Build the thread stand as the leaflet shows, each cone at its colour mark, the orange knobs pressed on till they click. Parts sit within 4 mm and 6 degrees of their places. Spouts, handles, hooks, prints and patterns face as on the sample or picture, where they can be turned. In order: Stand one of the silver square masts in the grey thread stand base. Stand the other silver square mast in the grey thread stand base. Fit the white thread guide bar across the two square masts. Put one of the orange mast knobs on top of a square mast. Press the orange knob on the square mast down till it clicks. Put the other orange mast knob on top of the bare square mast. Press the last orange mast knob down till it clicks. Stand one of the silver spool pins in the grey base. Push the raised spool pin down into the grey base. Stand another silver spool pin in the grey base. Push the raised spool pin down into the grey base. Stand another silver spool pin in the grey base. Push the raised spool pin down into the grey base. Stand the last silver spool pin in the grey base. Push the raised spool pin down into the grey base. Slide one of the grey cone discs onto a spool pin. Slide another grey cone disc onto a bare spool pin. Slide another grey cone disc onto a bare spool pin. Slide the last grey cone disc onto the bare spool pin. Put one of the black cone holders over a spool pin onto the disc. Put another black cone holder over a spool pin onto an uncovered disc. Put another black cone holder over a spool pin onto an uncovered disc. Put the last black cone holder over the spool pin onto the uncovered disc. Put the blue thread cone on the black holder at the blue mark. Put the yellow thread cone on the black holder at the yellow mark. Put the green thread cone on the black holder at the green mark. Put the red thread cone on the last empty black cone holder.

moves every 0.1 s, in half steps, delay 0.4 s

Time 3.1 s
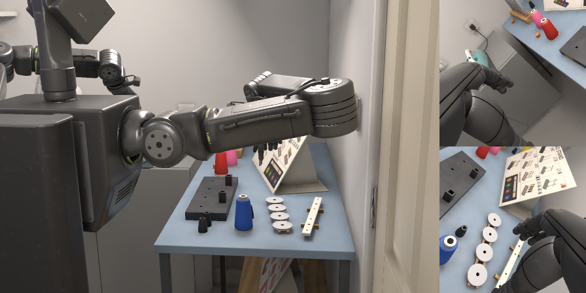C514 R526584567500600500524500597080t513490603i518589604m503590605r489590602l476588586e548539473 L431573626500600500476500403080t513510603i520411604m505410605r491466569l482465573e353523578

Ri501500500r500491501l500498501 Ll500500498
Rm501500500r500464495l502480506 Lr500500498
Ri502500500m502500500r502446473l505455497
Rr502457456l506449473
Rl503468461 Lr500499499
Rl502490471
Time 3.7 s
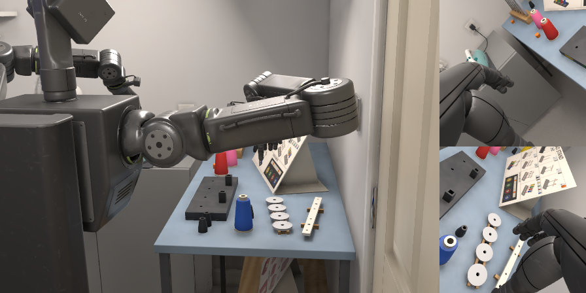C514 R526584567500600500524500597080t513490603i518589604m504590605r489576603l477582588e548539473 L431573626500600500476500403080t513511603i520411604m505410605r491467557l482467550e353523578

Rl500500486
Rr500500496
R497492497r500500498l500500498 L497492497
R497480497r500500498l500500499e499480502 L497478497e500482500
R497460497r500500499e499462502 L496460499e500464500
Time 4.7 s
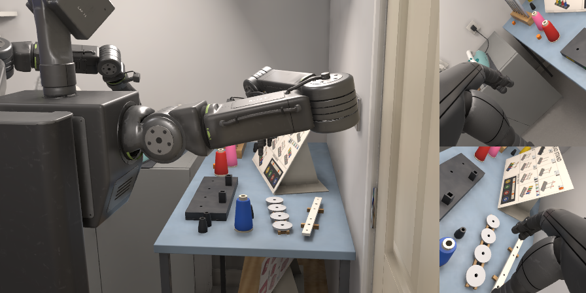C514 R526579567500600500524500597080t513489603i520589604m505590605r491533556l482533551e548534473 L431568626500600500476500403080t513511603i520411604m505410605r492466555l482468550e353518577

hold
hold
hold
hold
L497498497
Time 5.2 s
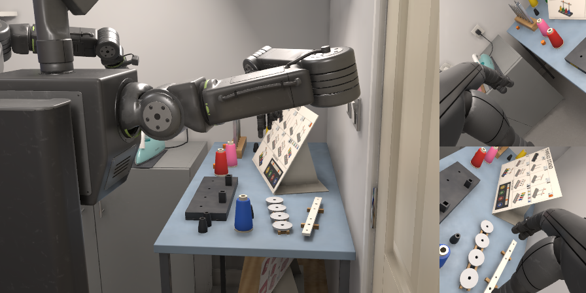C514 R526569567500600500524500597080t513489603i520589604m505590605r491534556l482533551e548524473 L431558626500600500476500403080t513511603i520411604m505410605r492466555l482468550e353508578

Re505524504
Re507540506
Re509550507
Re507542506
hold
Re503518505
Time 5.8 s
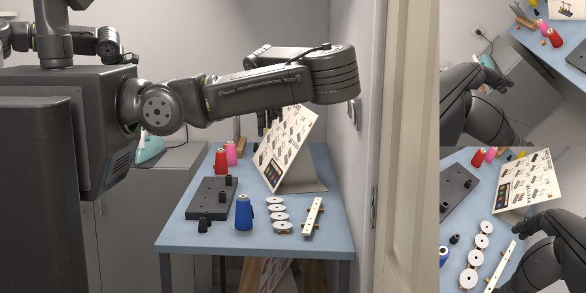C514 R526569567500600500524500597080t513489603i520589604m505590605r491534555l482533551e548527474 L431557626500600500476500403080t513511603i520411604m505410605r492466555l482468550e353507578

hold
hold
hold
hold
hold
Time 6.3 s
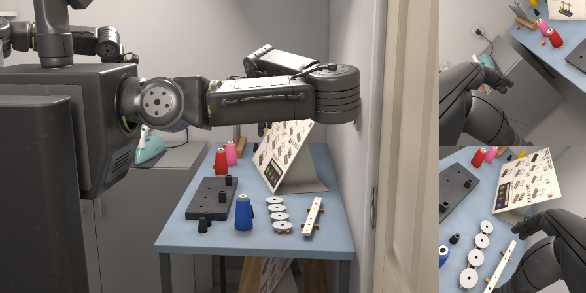C514 R526569567500600500524501597080t513489603i520589604m505590605r491534555l482533551e549534474 L431558626500600500476500403080t513511603i520411604m505410605r492466555l482468550e353507578

R499506504t500503501i500494501m500497500
R498518514502500501500t500509501i500488501m500491500
R501538534504500501500t500512501i500486501m500488500
R506554554507500504500t500512500i500489500m500488500
R512562576511502505500t500511500i500489500m500488500
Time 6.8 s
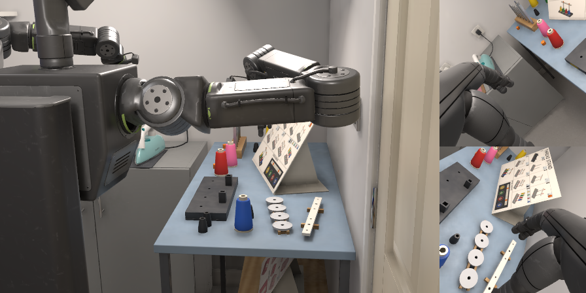C514 R526569567500600500524500597080t513490603i520587605m505589605r491534555l482533551e549534474 L431557626500600500476500403080t513511603i520411604m505410605r492466555l482468550e353507578

R517562590514502508500t500512500i500489500m500488500
R524560577518502509500t500514500i500489500m500488500
R532558550518502509500t500512500i500495500m500489500
R537556500522502510500t500503500i500495500m500495500
R540556453523504513500t500503500m500496500
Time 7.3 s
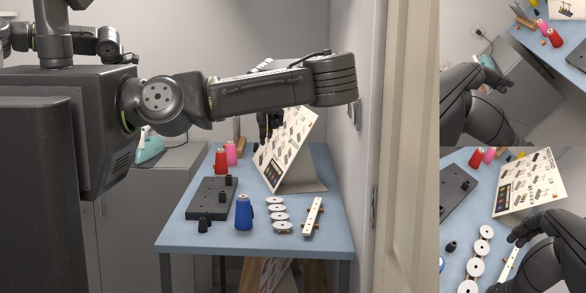C514 R528579579497600504525497597048t513508605i520567606m505570605r491534555l482533551e549524484 L431557626500600500476500403080t513511603i520411604m505410605r492466555l482468550e353507578

R533556410529504516500t500503499i500496499m500497499l501500499
R517554384530504519500t501516496i499491498m500492497r500500498l501500498e463694326
R491550383531504517500t500503500i500498500m500498500r500499500l501500500e434684334
R471548394527504516500t500497501i500503501m500502501r500500501e419640357
R458552418522504512500r500500501l500500501e422600391
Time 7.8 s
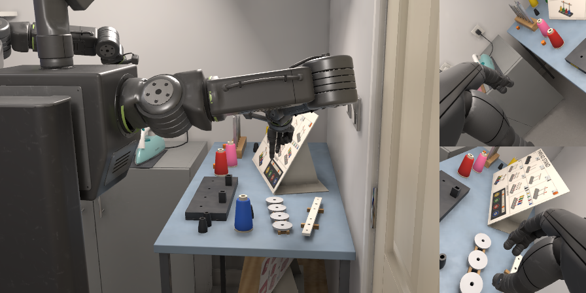C514 R535591579489598519528485595028t513518604i520559605m505560605r491534555l482533550e550536476 L431558626500600500476500403080t513511603i520411604m505410605r492466555l482468550e353507578

R454558440518504511500e432572423
R461552460514504508500e449548451
R473542476e467532470
R485524486505500504500e483516487
R491512493e493508496
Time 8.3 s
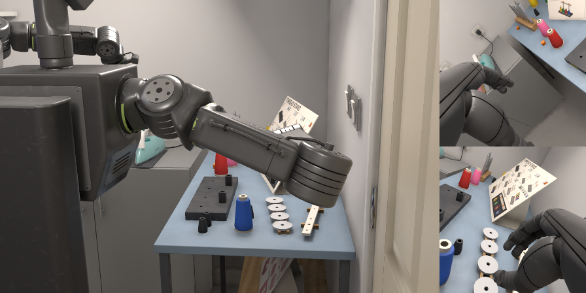C514 R531602560479591537532471590027t513520605i520559606m505559605r491534556l482533550e535565448 L430557626500600500476500403080t513511603i520411604m505410605r492466555l482468550e353507578

Re500502500
hold
hold
hold
hold
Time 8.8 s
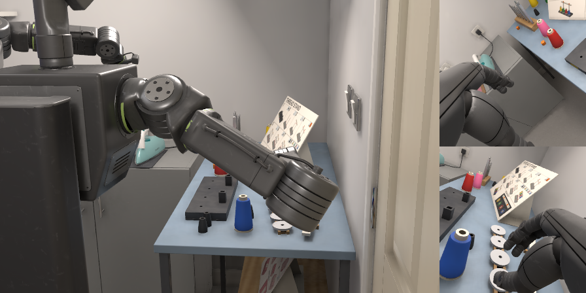C514 R527608557477588541534468588027t513519605i520559606m505559605r491534556l482533550e531569444 L431557626500600500476500403080t513511603i520411604m505410605r492466555l482468550e353507578

hold
R497496497
hold
hold
R499498498
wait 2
B501503498
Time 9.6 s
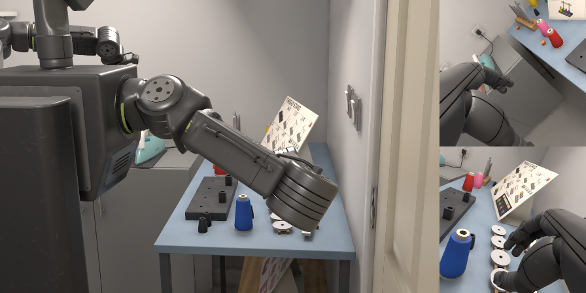C514 R527608557477588541534468588027t513519605i520559606m505559605r491534556l482533550e531569444 L431557626500600500476500403080t513511603i520411604m505410605r492466555l482468550e353507578

B504512493
B509525486
B514537479
B518547474
B520554470
B522557468
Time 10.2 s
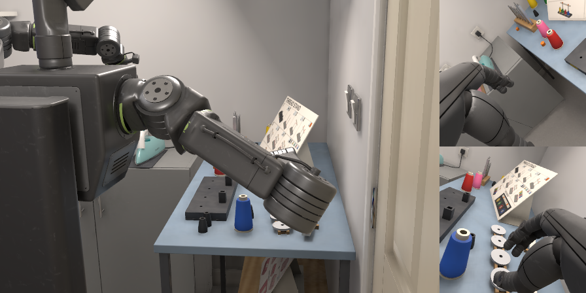C514 R526608557477588542536468588027t513519605i520559606m505559605r491534556l482533550e525569445 L431557627499600500474500403080t513511603i520411604m505410605r492466555l482468550e350508582

B522557468
B521554469
B518548472
B515540477
B511529484
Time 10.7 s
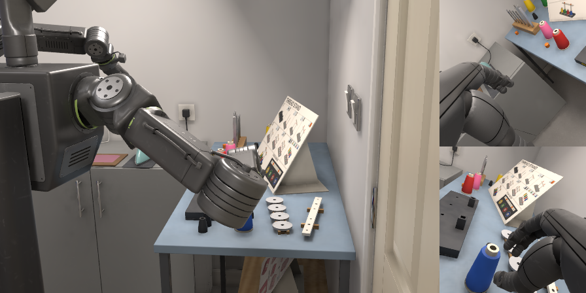C514 R507607564483588544545468583027t513519605i520559606m505559605r491534556l482533550e496569451 L420558645500600500463500407080t513511603i520411604m505410605r492466555l482468550e337508607

B506516491
B502506497
B504503499
B510507497
B517513495
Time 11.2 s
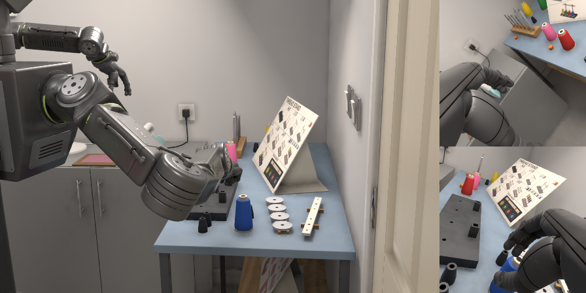C514 R496607569486589545551468580027t513519605i520559606m505559605r491534556l482533550e477569457 L415558657500600499457500410080t513511603i520411604m505410605r492466555l482468550e331507625

B523518494
B528522493
B533526491
B538530490
B543533489
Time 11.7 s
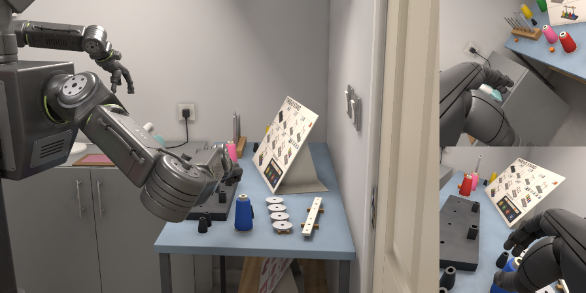C514 R496607576487588545552468579027t513519605i520559606m505559605r491534556l482533550e475570464 L417557665500600500455500411080t513511603i520411604m505410605r492466555l482468550e330508633

B546536487
B549538486
B552540486
B554542486
B556543485
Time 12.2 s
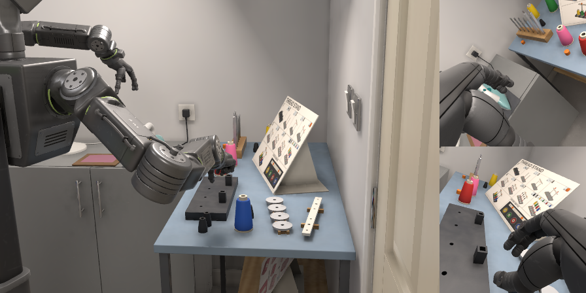C514 R493608596488588546555468577027t513519605i520559606m505559605r491534556l482533550e467569487 L418557688500600500452500412080t513511603i520411604m505410605r492466555l482468550e330508662

B557543485
B557544485
B556544485
B555542485
B553541486
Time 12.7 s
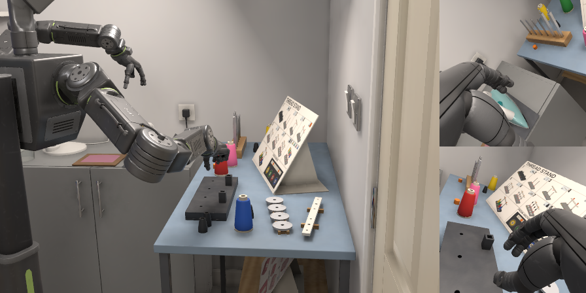C514 R490608627491588546560468574027t513519605i520559606m505559605r491534556l482533550e458569518 L420557722500600500447500415080t513511603i520411604m505410605r492466555l482468550e331507701

B551539486
B548537487
B544534488
B540532489
B536528490
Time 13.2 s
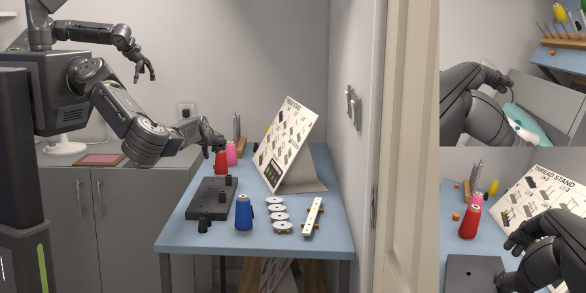C514 R489608657494588546564468570027t513519605i520559606m505559605r491534556l482533550e451569550 L424558756500600500442500418080t513511603i520411604m505410605r492466555l482468550e334507739

B531524492
B526520493
B520516494
B514511496
B508507498
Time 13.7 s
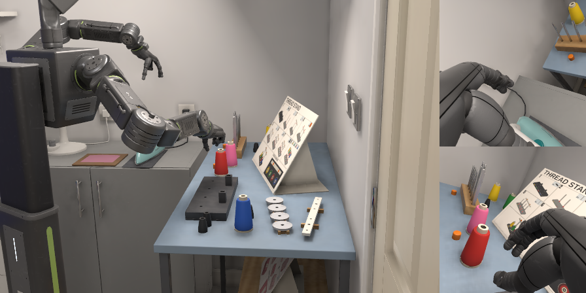C514 R489607679495588547566468568027t513519605i520559606m505559605r491534556l482533550e447569573 L428558780500600500439500421080t513511603i520411604m505410605r492466555l482468550e337507767

hold
hold
hold
hold
hold
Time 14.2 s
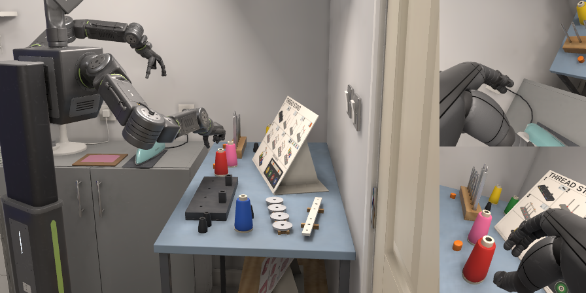C514 R489608686496588547567468567027t513519605i520559606m505559605r491534556l482533550e446569580 L429558788500600500438500421080t513511603i520411604m505410605r492466555l482468550e339507776

hold
hold
hold
R496488499
R496474499
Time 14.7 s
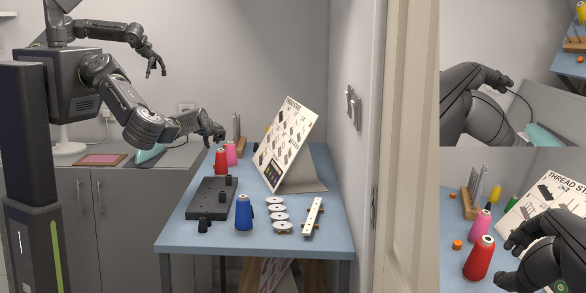C514 R490608685496588547567468567027t513519605i520559606m505559605r491534556l482533550e446569580 L430558788500600500438500421080t513511603i520411604m505410605r492466555l482468550e339507776

R498452499
R498436499
R498436499
R496450499
R496470499
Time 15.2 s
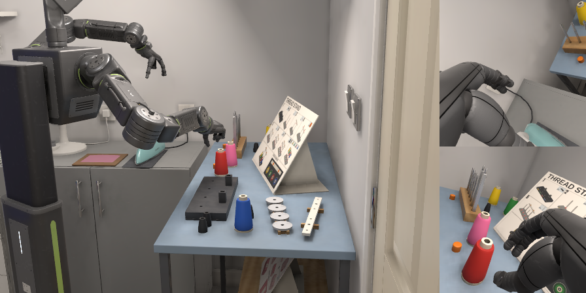C514 R489604685496588547567468567027t513519605i520559606m505559605r491534556l482533550e446568580 L430557787500600500438500421080t513511603i520411604m505410605r492466555l482468550e339507776

hold
hold
hold
hold
R496498501
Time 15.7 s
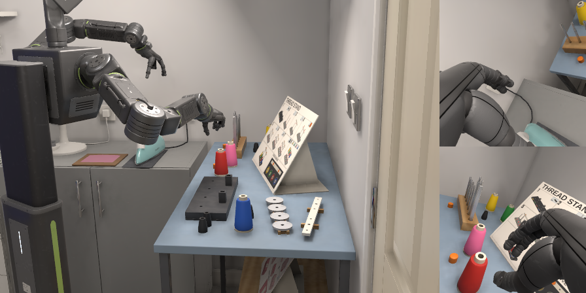C514 R489595685496588547567468567027t513519605i520559606m505559605r491534556l482533550e447566579 L430557787500600500438500421080t513511603i520411604m505410605r492466555l482468550e339507776

R495496503505502505500
R496494507510506515500
R497490512520512526500e501508504
R497486518530520541500e500514506
R497482524541526555500e498520508
R498476529549530570500e497528512
R504468532560534583500e498532516
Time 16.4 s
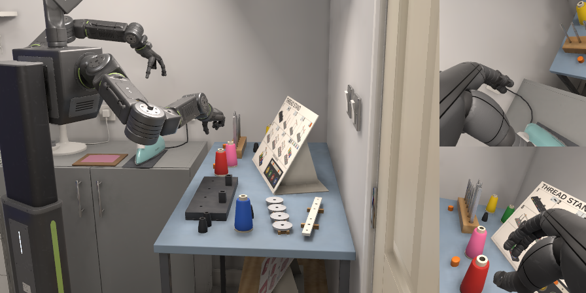C514 R489595686491585551571470563027t513519605i520559606m505559605r491534556l482533550e447566580 L430557787500600500438500421080t513511603i520411604m505410605r492466555l482468550e339507776

R511460534568538598500e497538520
R521456535577540613500e497542524
R532450534583540627500e500546529
R544450529590540639500e501550535
R556454522598538649500e501554540
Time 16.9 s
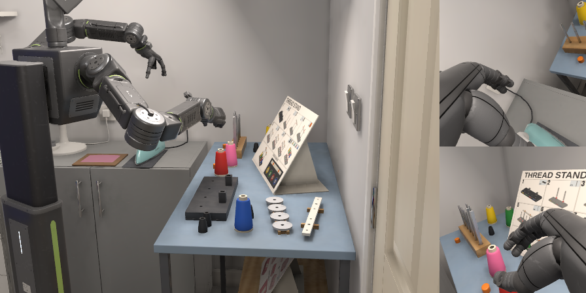C514 R489588693470551581592494538027t513519605i520559606m505559605r491534556l482533550e446572582 L430557787500600500438500421080t513511603i520411604m505410605r492466555l482468550e339507776

R568462517603534659500e502556546
R577474513611528668500e504556553
R584490511616522675500e507554558
R586512511620518681500e512552563
R583532517626512684500e514546568
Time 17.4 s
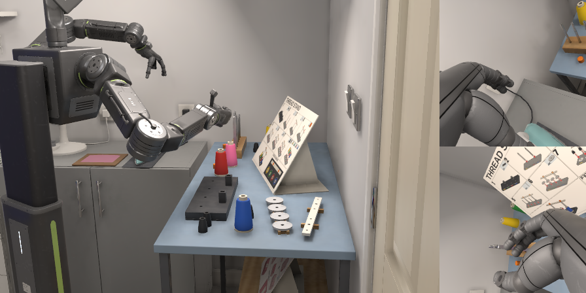C514 R501575700495457590565567536027t513519605i520559606m505559605r491534556l482533550e447582589 L430557787500600500438500421080t513511603i520411604m505410605r492466555l482468550e339507776

R574552527628508683500e520542572
R559564541633504680500e522536577
R545574556633502678500e526532580
R528578572634502674500e525526584
R512578584632502667500e526520586
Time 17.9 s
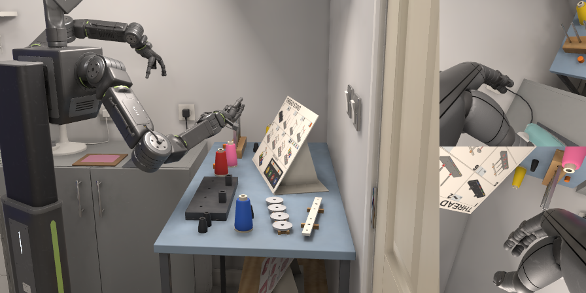C514 R520578701572443540491549586027t513519605i520559606m505559605r491534556l482533550e448593602 L430557787500600500438500421080t513511603i520411604m505410605r492466555l482468550e339507776

R497572595628504660500e526514586
R484564602622506652500e526510586
R474554603614510644500e525504584
R467542603605514637500e523500581
R462532600596516626500e522496579
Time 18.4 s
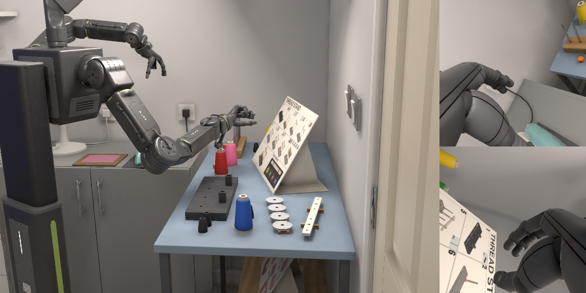C514 R527596715592532523499442582027t513519605i520559606m505559605r491534556l482533550e452599620 L430557788500600500438500421080t513511603i520411604m505410605r492466555l482468550e339507776

R462524593586520617500e521492574
R462518585575522606500e521490568
R465512575565522595500e518488563
R465508565554522583500e516486556
R471506554545520570500e513486549
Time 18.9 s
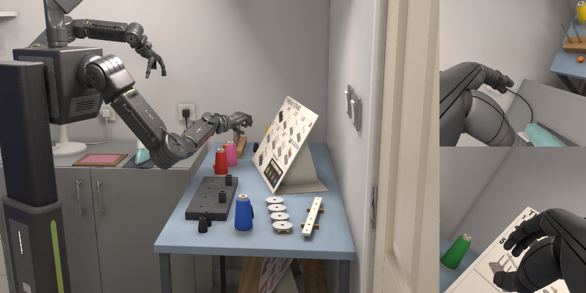C514 R520607738542569559572435525027t513519605i520559606m505559605r491534556l482533550e456600636 L430557788500600500438500421080t513511603i520411604m505410605r492466555l482468550e339507776

R473504544535518560500e512488541
R478504535527514547500e509490534
R483500524520512534500e507492527
R489500516e503494518
R494498507506504510500
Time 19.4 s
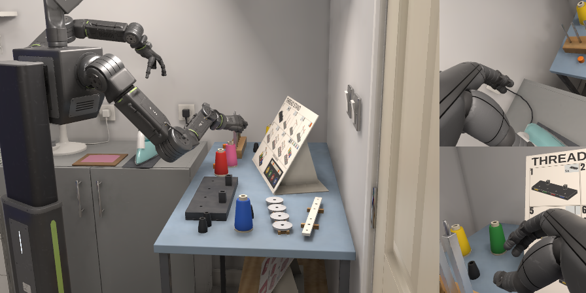C514 R513609752514558580598484494027t513519605i520559606m505559605r491534556l482533550e459597647 L430557788500600500438500421080t513511603i520411604m505410605r492466555l482468550e339507776

hold
hold
hold
R499500504
R501504513500498500500
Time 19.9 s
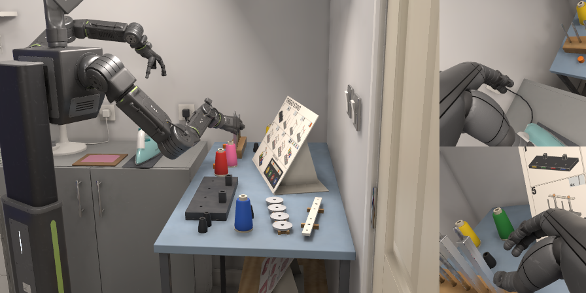C514 R510610756510553584599500488027t513519605i520559606m505559605r491534556l482533550e460596650 L430557788500600500438500421080t513511603i520411604m505410605r492466555l482468550e339507776

R501510527
R502514538499496502500
R502516544
R502514544t500504500i500496500m500497500
R503512536500498500500t500506500i500494500m500495500
R501508527t500506500i500493500m500495500
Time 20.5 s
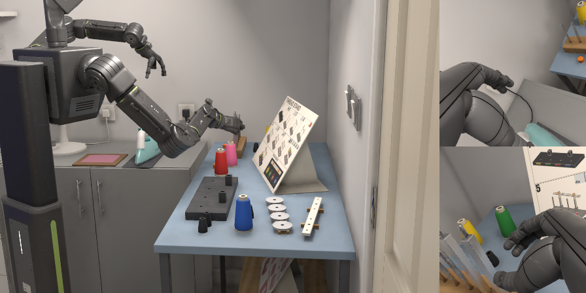C514 R511611759509553584599500489027t513519605i520559606m505559605r491534556l482533550e459596653 L430557788500600500438500421080t513511603i520411604m505410605r492466555l482468550e339507776

Rt500505500i500493500m500495500
Rt500505500i500493500m500495500
Rt500505500i500493499m500495500
Rt500505500i500493499m500495500
Rt500500499i500498499m500495500
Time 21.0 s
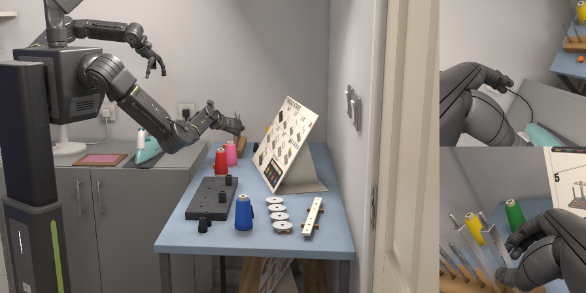C514 R512614767507553585600501491013t513526605i520551606m505553605r491534556l482533550e458595661 L430557788500600500438500421080t513511603i520411604m505410605r492466555l482468550e339507776

Rt500506498i499496499m500498499
Rt501515495i498493497m500496497r500500498l500500498
Rt502523492i498490496m500493496l501500498
Rt502523491i498489495m499491495r500500497l501500498
Ri498488495l501500498
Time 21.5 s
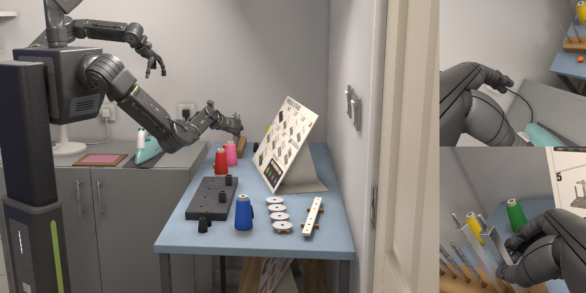C514 R512614767507553585600501491009t513526605i520548606m505548606r491534556l482533550e458595661 L429557788500600500438500421080t513511603i520411604m505410605r492466555l482468550e339507776

R498492499r500500498
R498482499r500500498l500500498
R501462498t503522491r500500498l500500498
R499440498498500499500e520480501
R499420487r500500498l500501498e527478493
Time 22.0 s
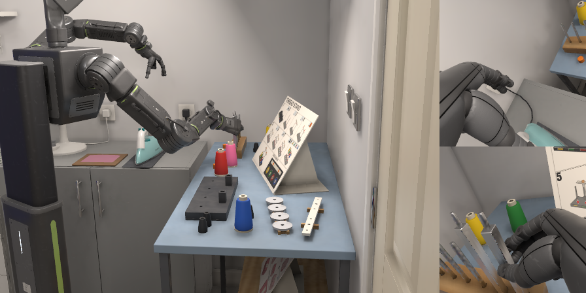C514 R512614767507553585600501491007t512529605i521547606m505549605r492534552l483533547e458595661 L430557788500600500438500421080t513511603i520411604m505410605r492466555l482468550e339507776

R498406470e531476479
R497406443500502500500e532482453
R495416412r500501498l500501499e533486424
R495430384
R496442366
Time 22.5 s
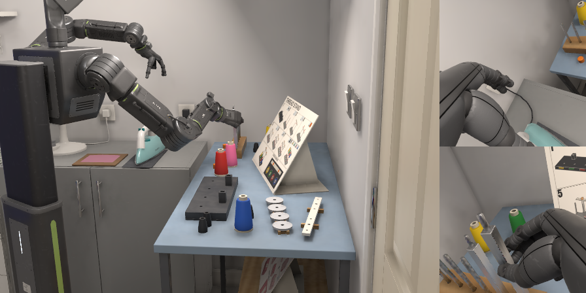C514 R512602765508554584600501491007t512529605i521547606m505549605r492534549l482533545e462592659 L430558788500600500438500421080t513511603i520411604m505410605r492466555l482468550e339507776

R496452358
R494460355e514466359
R492468355e507454353
R490472354498502499500e502438349
R489478354
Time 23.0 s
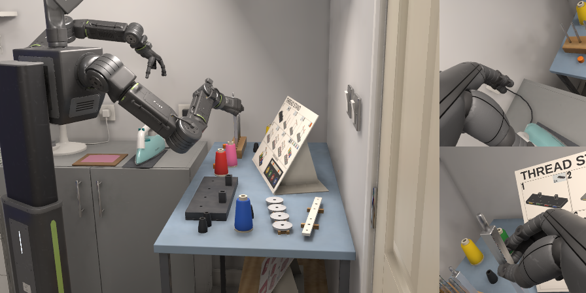C514 R512588743508553584599501490007t512529605i521547606m505549605r492534548l482534544e468589639 L430557788500600500438500421080t513511603i520411604m505410605r492466555l482468550e339507776

R487480353
R484484356
R481486358t504522491i496488495r500501499l500501499
R479492357
R480496355
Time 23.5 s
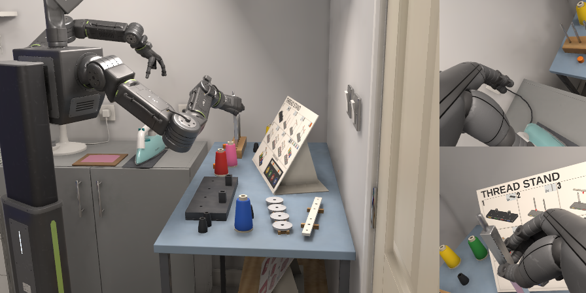C514 R511583713510554584599501488006t512529605i521547606m505549605r492534548l482534544e467577607 L430557787500600500438500421080t513511603i520411604m505410605r492466555l482468550e339507776

R481500352499502498500
R480502347499504498500
R480502347e352504434
R480504347e351508453
R480504347e355514470
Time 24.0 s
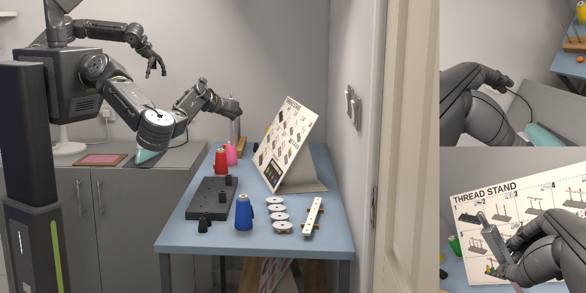C514 R507582684508554584599501489007t513529605i519548606m504549605r492535547l482535543e447573583 L430557788500600500438500421080t513511603i520411604m505410605r492466555l482468550e339507776

R478506347e363514485
R478506347499504498500e375524503
R478508347e388540521
R477512350e408560541
R478518355e433572556
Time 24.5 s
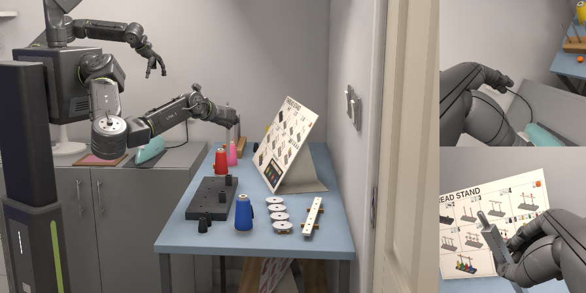C514 R503583651510554583599501488007t513529605i519548606m504548605r492535547l482535543e418574573 L430557787500600500438500421080t513511603i520411604m505410605r492466555l482468550e339508776

R478528369e454566554
R482540393e470548541
R484544423
R490542454
R494532476
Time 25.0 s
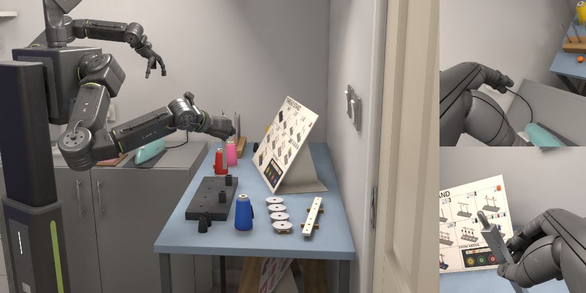C514 R500586625511555583599500487007t513529605i519548606m504548605r492535547l482535543e400585580 L430557787500600500438500421080t513511603i520411604m505410605r492466555l482468550e339507776

R496520491t502521492m500492497r499501500
hold
hold
hold
hold
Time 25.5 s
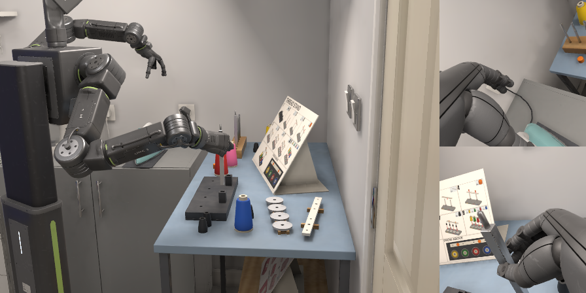C514 R498594615511554583599500487007t513529605i519548606m505548605r492536547l482535543e397589585 L430557787500600500438500421080t513511603i520411604m505410605r492466555l482468550e339508776

R495502503500502500500
R496506507500504500500
R494514515500506500500
R492520521500506500500
R493522519500506500500
R494520513
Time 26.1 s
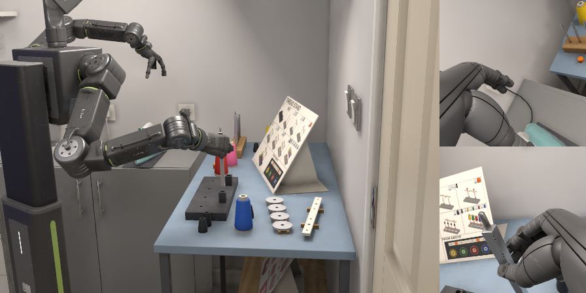C514 R498595615512555583599500486007t512529605i519548606m505549605r491536547l481535543e397590585 L430557787500600500438500421080t513511603i520411604m505410605r492466555l482468550e339508776

R496510507
R497504503500502500500
hold
hold
hold
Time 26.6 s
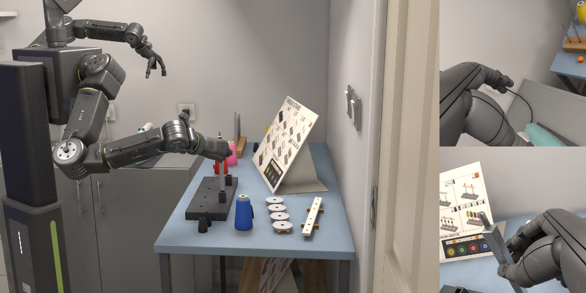C514 R497599619515555582598500482007t512529605i519548606m505549605r491536547l481535543e395592588 L430557788500600500438500421080t513511603i520411604m505410605r492466555l482468550e339508776

R496500499
R498502499500502500500
R498504499
R498506499
R498510499
R496510499
